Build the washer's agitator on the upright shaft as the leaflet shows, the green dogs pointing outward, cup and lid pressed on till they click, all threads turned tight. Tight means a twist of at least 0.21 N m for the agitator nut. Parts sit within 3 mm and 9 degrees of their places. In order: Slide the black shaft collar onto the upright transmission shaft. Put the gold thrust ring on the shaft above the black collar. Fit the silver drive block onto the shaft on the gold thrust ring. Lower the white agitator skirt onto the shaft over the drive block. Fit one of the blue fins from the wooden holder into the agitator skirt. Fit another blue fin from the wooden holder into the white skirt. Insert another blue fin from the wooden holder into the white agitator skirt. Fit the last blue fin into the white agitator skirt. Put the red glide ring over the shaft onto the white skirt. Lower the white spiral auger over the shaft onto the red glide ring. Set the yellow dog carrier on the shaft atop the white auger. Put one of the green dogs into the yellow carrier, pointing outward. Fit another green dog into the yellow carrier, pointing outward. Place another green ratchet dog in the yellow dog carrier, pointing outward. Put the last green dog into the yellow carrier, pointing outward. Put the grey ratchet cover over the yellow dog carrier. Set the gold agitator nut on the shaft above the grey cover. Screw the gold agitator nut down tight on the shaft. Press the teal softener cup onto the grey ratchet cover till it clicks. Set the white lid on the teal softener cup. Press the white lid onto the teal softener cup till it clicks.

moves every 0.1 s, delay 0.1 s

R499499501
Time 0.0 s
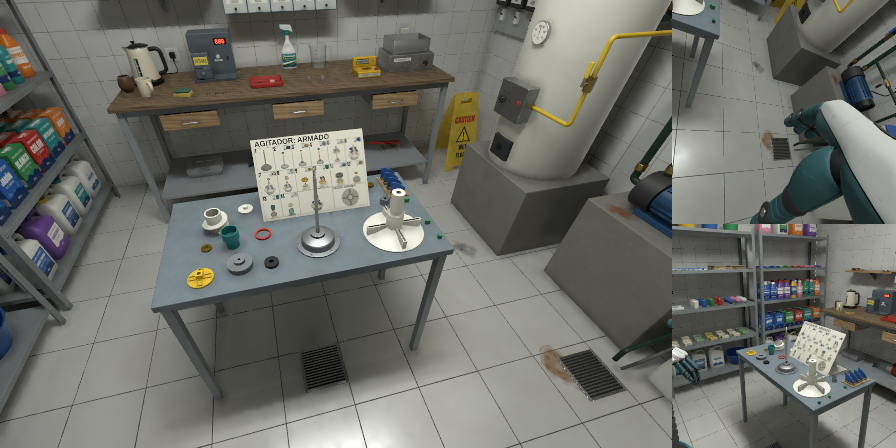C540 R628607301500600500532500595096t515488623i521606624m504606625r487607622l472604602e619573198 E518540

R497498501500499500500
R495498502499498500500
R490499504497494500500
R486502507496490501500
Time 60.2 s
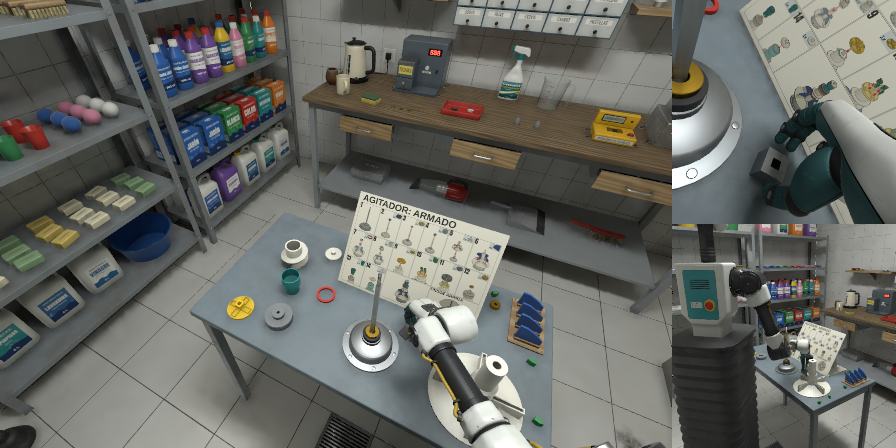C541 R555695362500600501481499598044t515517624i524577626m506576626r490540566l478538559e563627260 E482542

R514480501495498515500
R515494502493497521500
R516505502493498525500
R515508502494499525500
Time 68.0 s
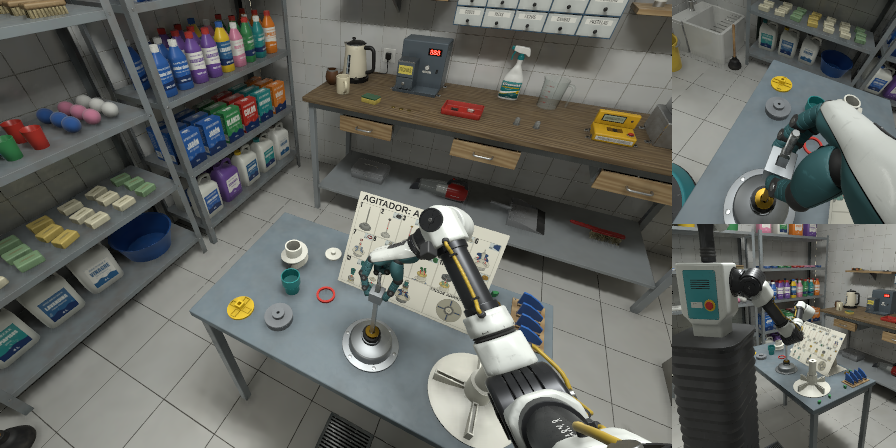C541 R523648356481592465412500548025t515526624i524566626m506566625r490543556l478542551e565616286 E482542

R499545499
R499545499
R500544499
R500540499t502518495i499490498
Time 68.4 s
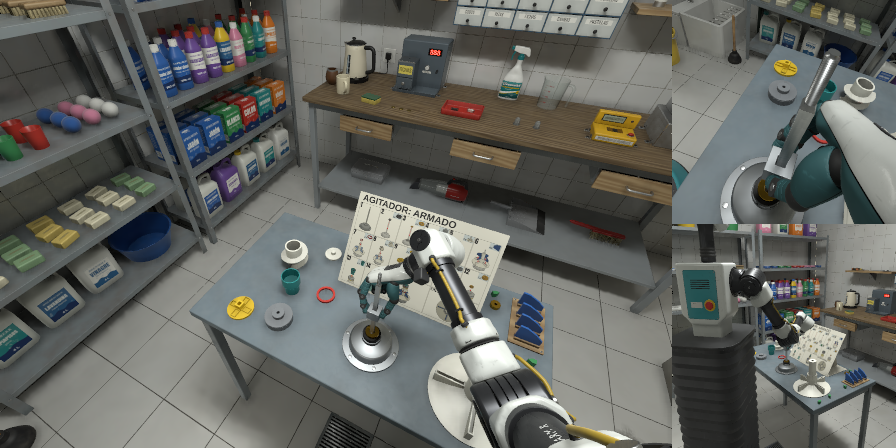C541 R523666356481591465412500548025t515526624i524565626m506566625r490543556l478542551e560618285 E482542

R500534499
R499524499
R499516499
R499507499
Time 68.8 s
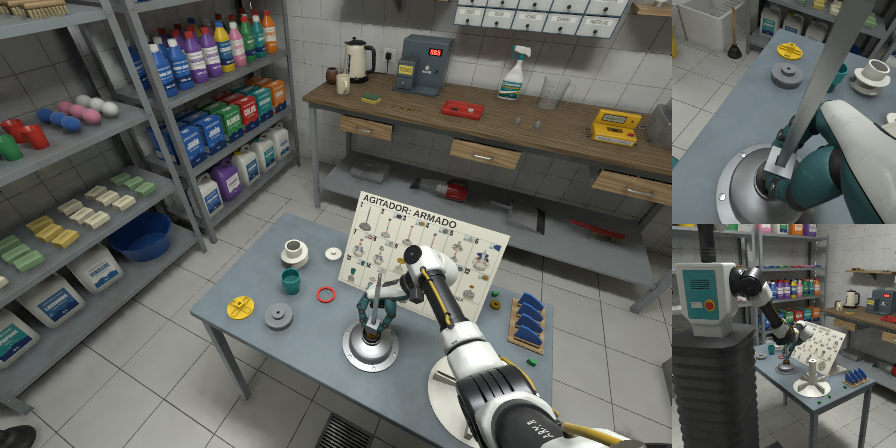C542 R523681356481591465412500548025t515526624i524565626m506566625r490543556l478542551e556618287 E482542

hold
hold
R500500498t501514497i499493498m499494498
Rt500505499i500497499m500498499
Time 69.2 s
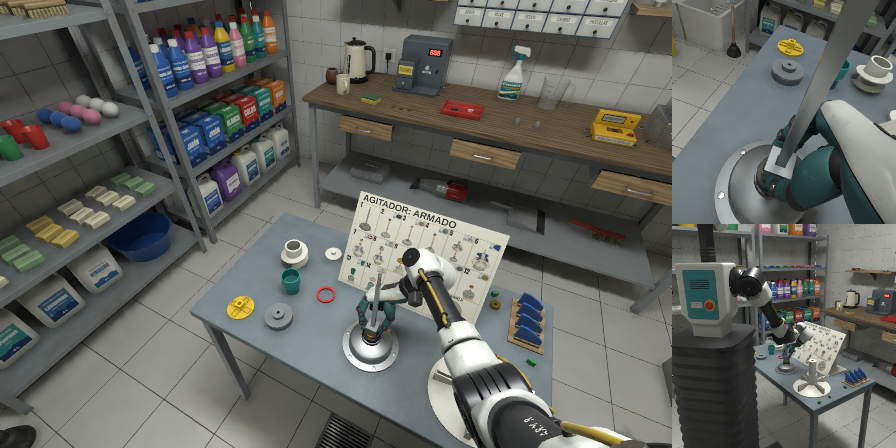C541 R523683356480592465412500548025t515526624i524565626m506566625r490543556l478542551e555618287 E482542

Rt500499500i500501500m500501500
Rt500497500i500503500m500503500
Rt500495500i500505500m500505500
Rt500491500i499512499m500509500r500498504l500499504
Rt500495500i499508499m500506500r500499504l500499503
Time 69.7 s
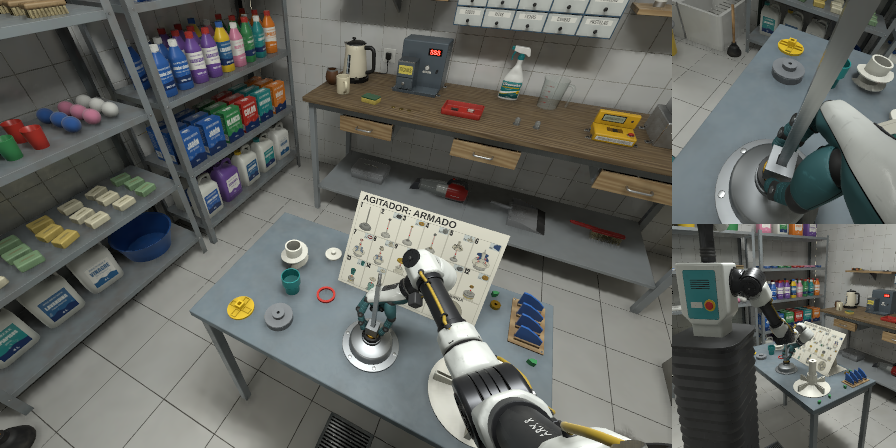C541 R524683356481592465412500548034t515521624i524570626m506571625r490543556l478541551e555618287 E482542

Ri499504500r500498507l501498505
R499498499t500501500i500499500l500500503
Rr500500504l500500503
Rr500500502l500500503
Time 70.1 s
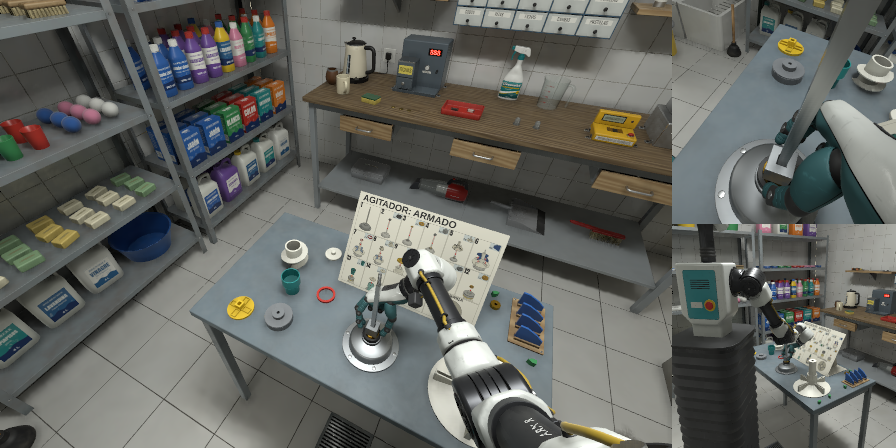C541 R523683356481592465412500548043t515518624i524576626m506575625r490540563l478540556e555618287 E482542

Rr500500502l501500502
hold
Rr500500501l501500501
R501491504t500492500i500508500m500508500
R505479511l500499501
R510468518500502498500
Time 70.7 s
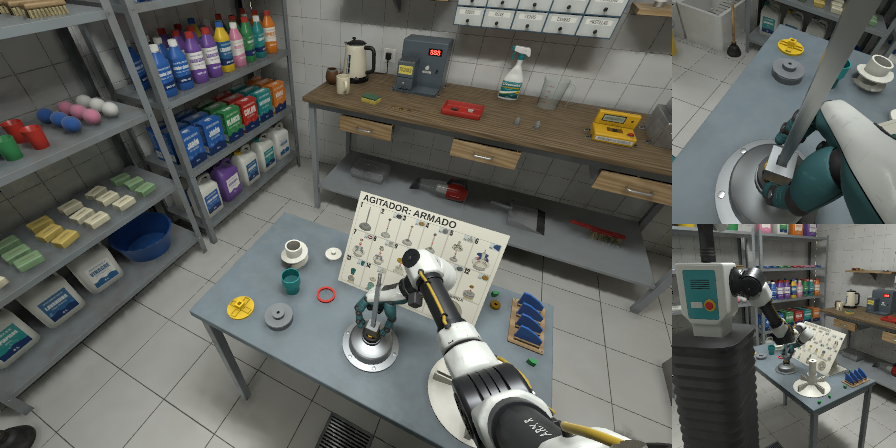C541 R524683356481592465412500548045t515517624i524577626m506577625r490541566l479540559e555618287 E482542

R514464519499506497500
R517466515498513494500
R521470506496522490500
R523477495495530487500
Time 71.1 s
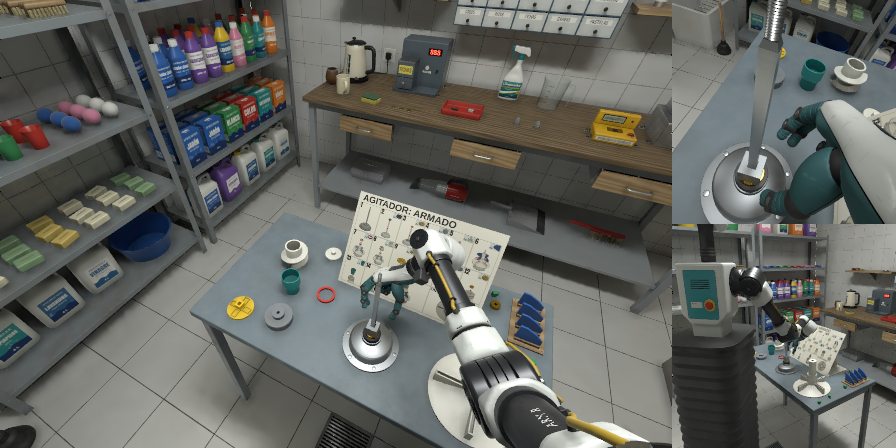C542 R529671363481592465416504555058t515511624i524583625m506583625r490541566l478539560e559615290 E482542

R524481485496533486500
R524483480497534487500
R524485476498535487500
R524486475499535488500
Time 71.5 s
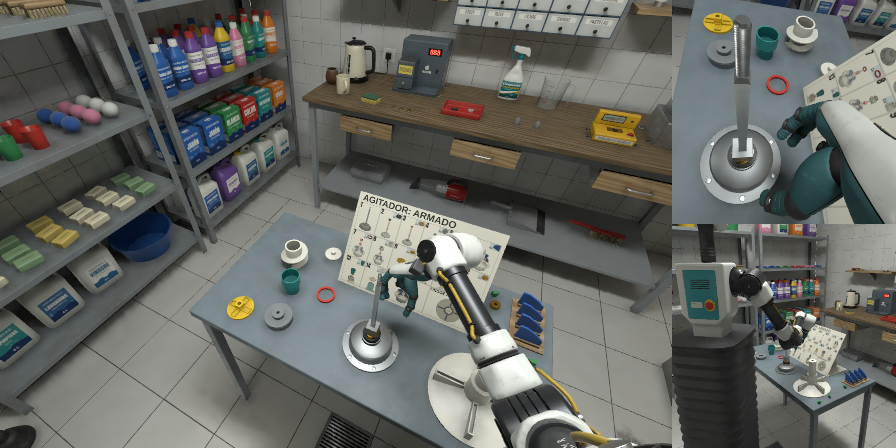C541 R538663360484593467447520582058t515510624i524583625m506583625r490541566l478539560e568619277 E482542

R525487473501536489500
R525487472502535491500
R525488471503535492500
R526488470504536493500
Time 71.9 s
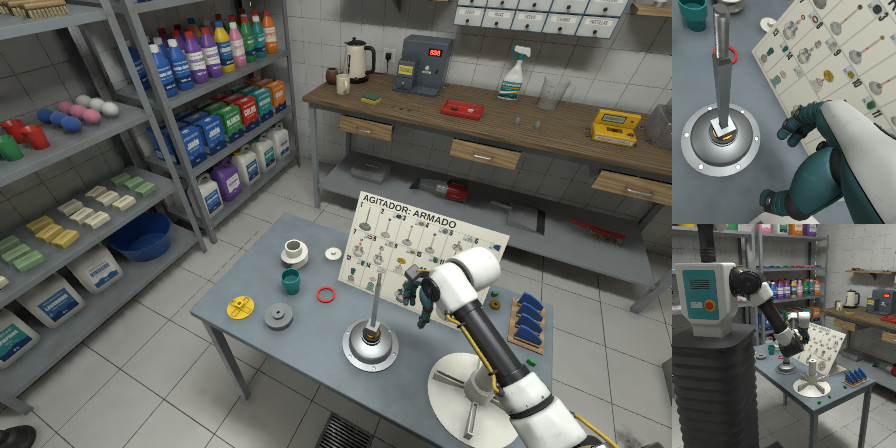C541 R547659351484596476492523597058t515510624i524583625m506583625r490541566l478539560e577621262 E482542

R526488470505536493500
R526489469506536494500
R526489469507536495500
R526490468508535497500
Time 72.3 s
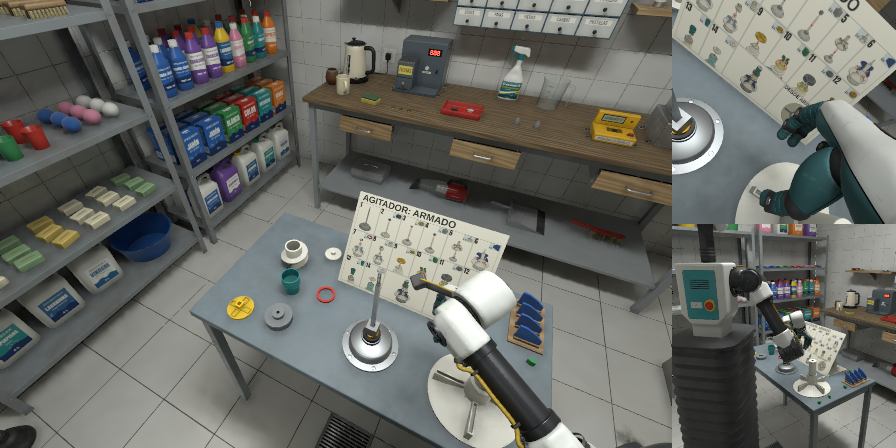C541 R558654340484598490539515591058t515510624i524583625m506583625r490541566l478539560e583620248 E482542

R527491468510535497500
R527493468510535498500
R527495468511536499500
R526497469512535500500
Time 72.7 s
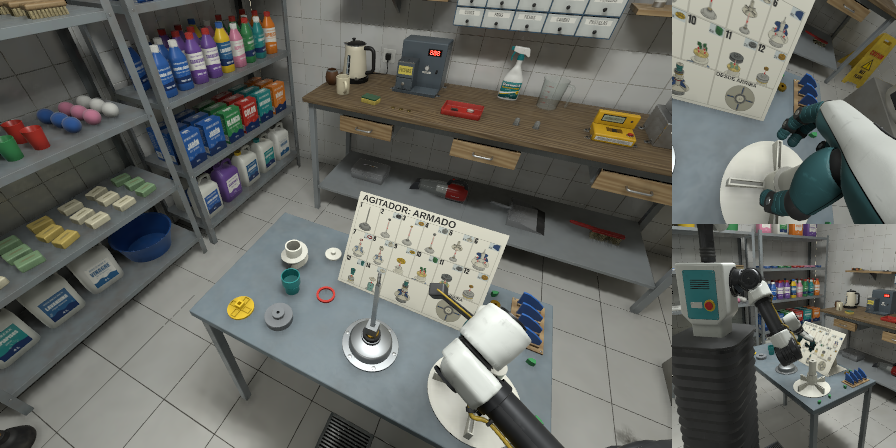C541 R568651328488599509576503565058t515510624i524583625m506583625r490541566l478539560e587617235 E482542

R525502469512535501500
R523507471512533503500
R520513475512531504500
R515513481509524504500
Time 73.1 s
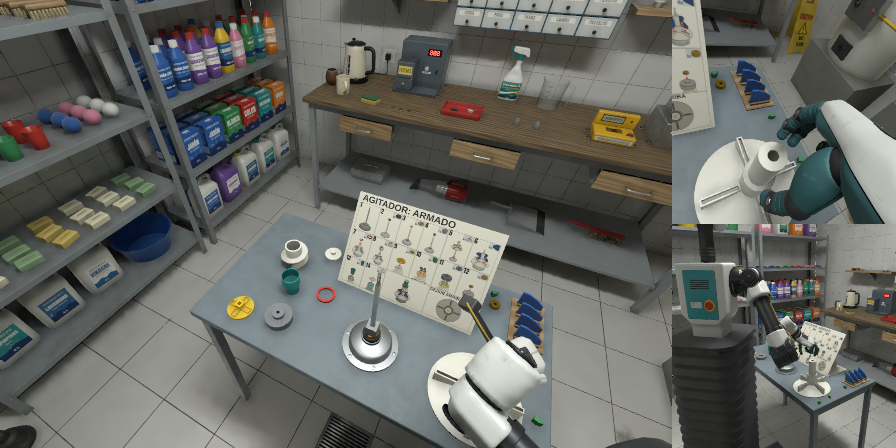C541 R577651319494596527595497530058t515510624i524583625m506583625r490541566l478539560e588613224 E482542

R507508491
R501502498501504501500
hold
hold
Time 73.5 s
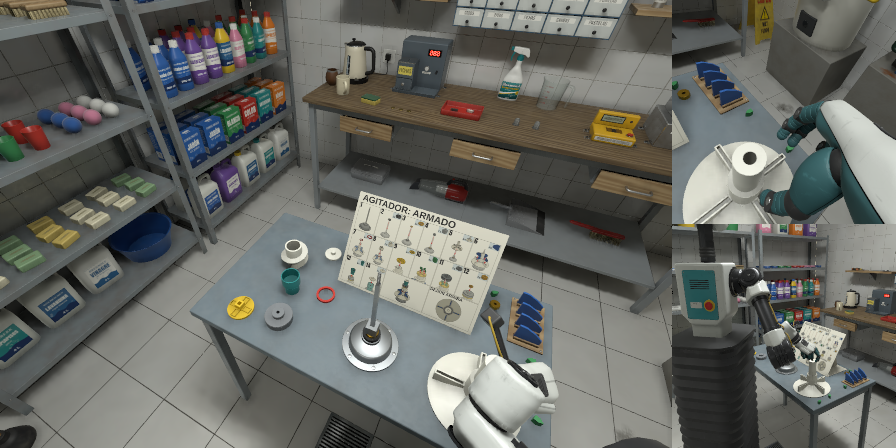C541 R583655313499593538600500504058t515510624i524583625m506583625r490541566l478539560e587612219 E482542

hold
hold
R498499501
R497499502
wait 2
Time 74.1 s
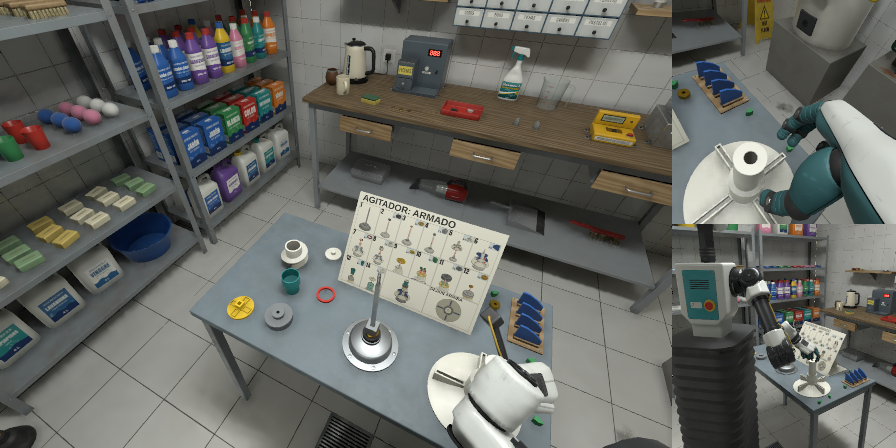C541 R582655313498593537600500504058t515510624i524583625m506583625r490541566l478539560e587613219 E482542

hold
R500508508
R501516516
R502520520
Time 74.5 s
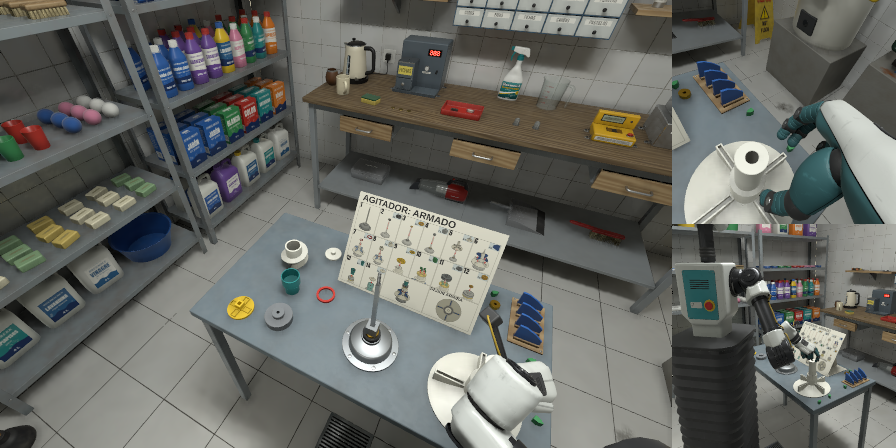C541 R582656314499593537600500504058t515510624i524583625m506583625r490541566l478539560e586613220 E482542

R501518517
R500515512
R498512509
R498506505
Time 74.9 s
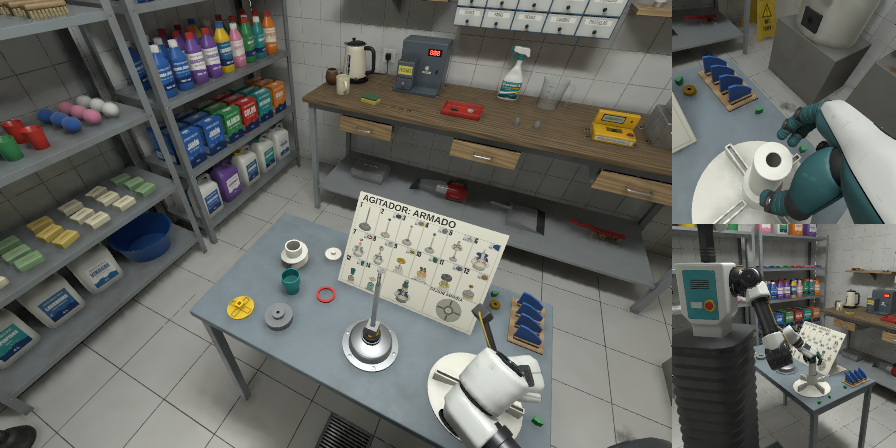C541 R583664320498593537600500504058t515510624i524583625m506583625r490541566l478539560e582618224 E482542

hold
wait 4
R499499501
R500499501
hold
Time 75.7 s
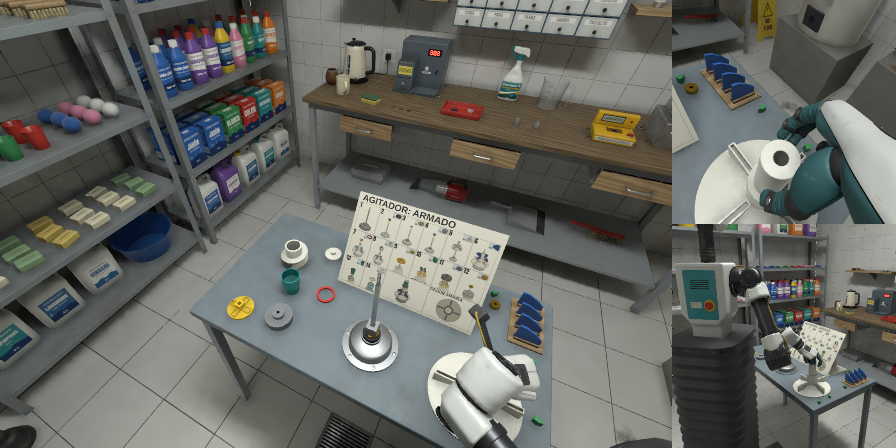C541 R583665321498593537600500504058t515510624i524583625m506583625r490541566l478539560e580619225 E482542

hold
hold
Rt500507500i500495500m500495500
hold
Ri500495500m500495500
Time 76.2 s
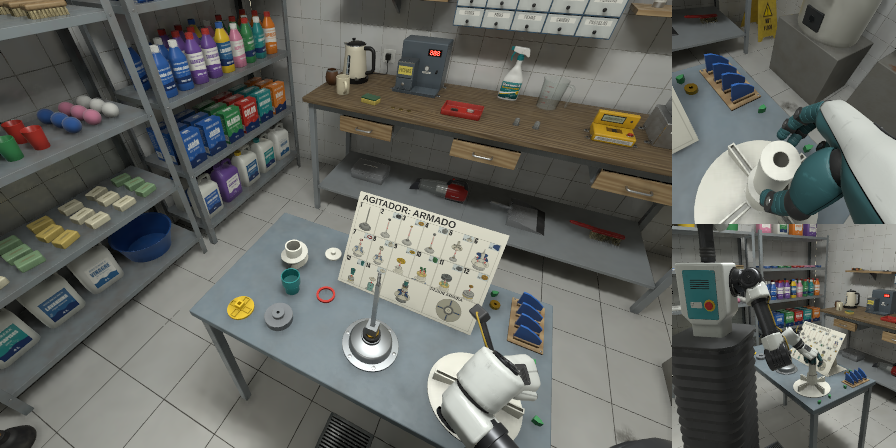C541 R584665321498593537600500504057t515511624i524583625m506583625r490541566l478539560e581618225 E482542

Rt500504500i500495500m500495500
Rt500504500i500495500m500495500
Ri500495500m500495500
Rt500499500i500495500m500495500
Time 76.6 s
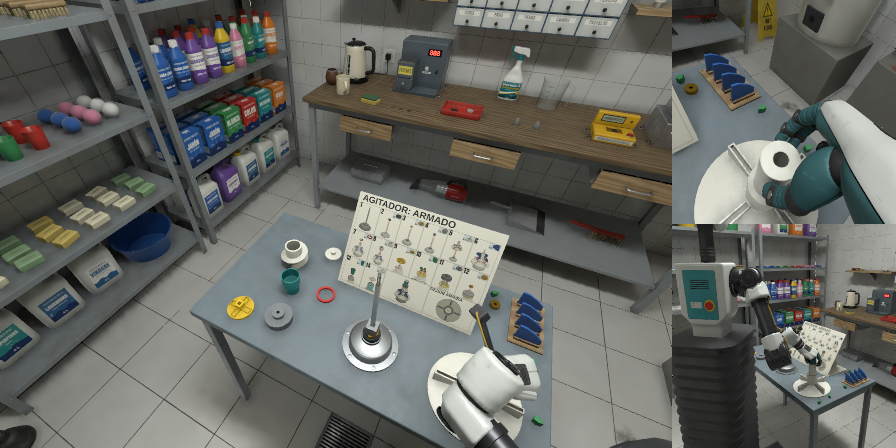C541 R584665321498593537600500504042t515518624i524575626m506575625r490541566l478539560e581618225 E482542

Ri500495500m500495500
Ri500499500m500495500
Rt501510499i499496499m500497499l501500499
Rt502519496i499493498m500494497r500500497l501500497
Rt502521496i499492498m500493497
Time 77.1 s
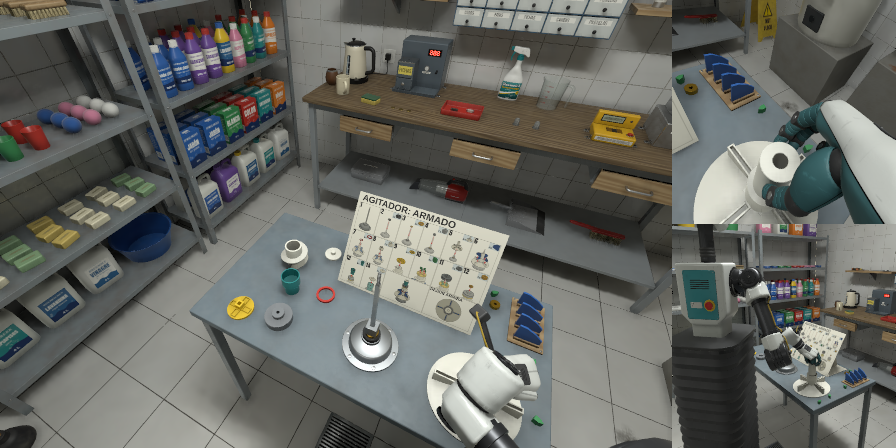C541 R584665321498593537600500504038t515517625i524571626m506570626r490541566l479539559e581618225 E482542

Ri499491498r500500497l501500497
Rt501519496i499490498m500491497r500500497l501500498
Rt501520496l501500498
Ri499489498m499490497r500500497l500500498
Rt501521495l500500498
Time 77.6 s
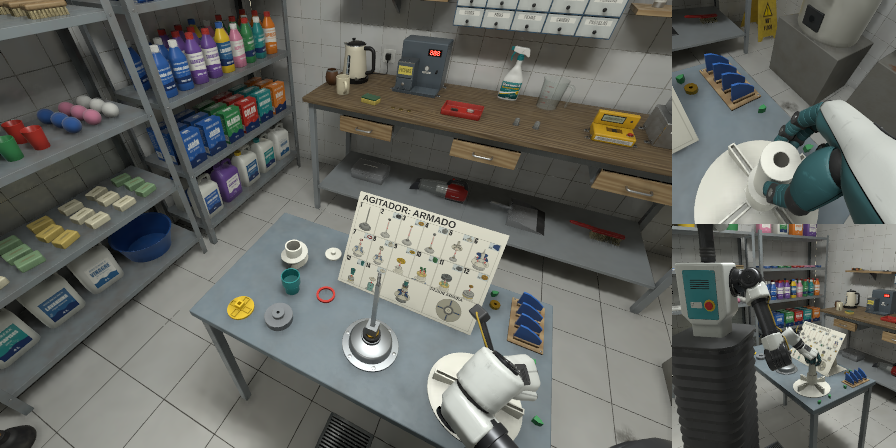C541 R584665321498593537600500504035t515520624i524571625m507570625r490540561l479539555e581619225 E482542

Rr500501497l500500498
R498491500t502522494l500501498
R498479500t502523494i498489497m500489496r500501498
R497464505501499499500t503524494i498488497m500488496l500501499
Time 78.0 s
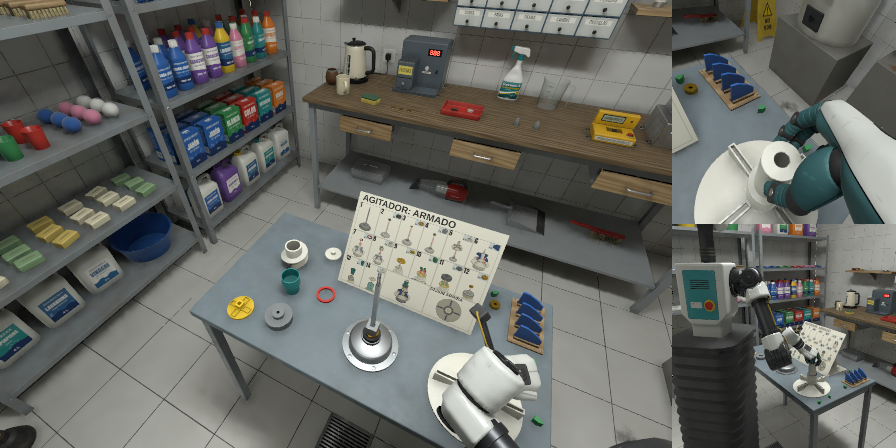C541 R584664321498593537600500504035t514521624i524570626m506570625r490541558l479540552e581618225 E482542

R494453510500497499500t503526493i498487496m500487495r499501499l500501499
R490448517500494500500
R486446523500492500500r500501499l500501499
R484448526500490500500m500488496r500501499
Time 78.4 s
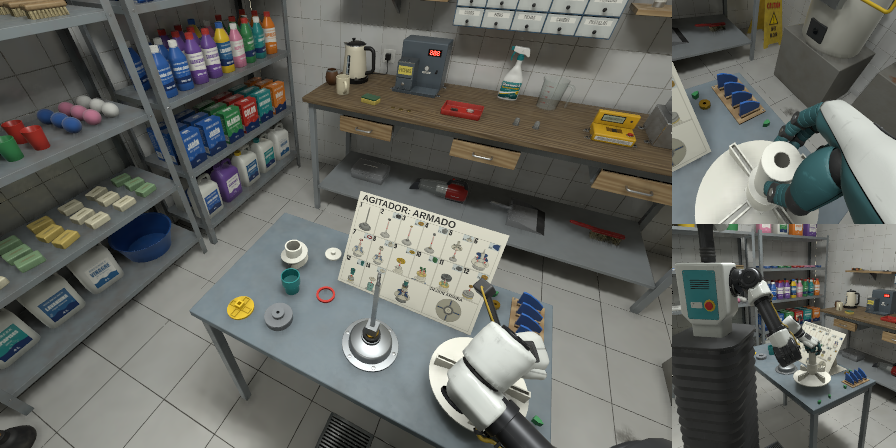C541 R581648325497593537600500509034t514520624i524570625m506570625r490542557l478541551e588615231 E482542

R483449527500490500500
R483449528500489500500
R483450528500489500500
R483450527500488500500
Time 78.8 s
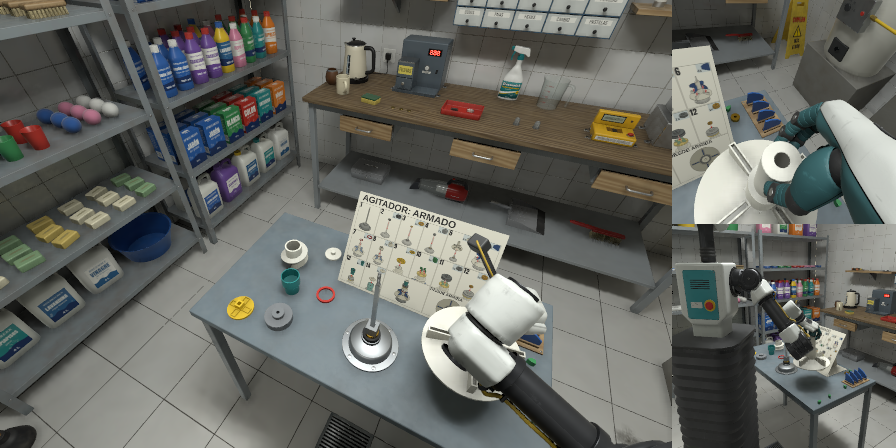C541 R576629335492593537598500522034t514520624i524570625m506570625r490543556l478542551e594611245 E482542

R482451526500487500500
R482450526500486499500
R481449526500485499500
R480448526501484500500
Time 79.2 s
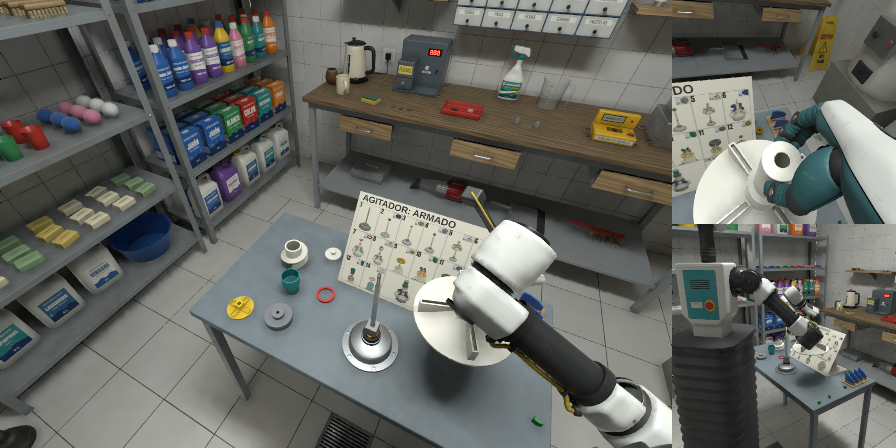C541 R570611345486593534592500538034t514520624i524570625m506570625r490543556l478542551e598605261 E482542

R479448525501482500500
R478450523501481500500
R477453519501480500500
R474460515501479500500
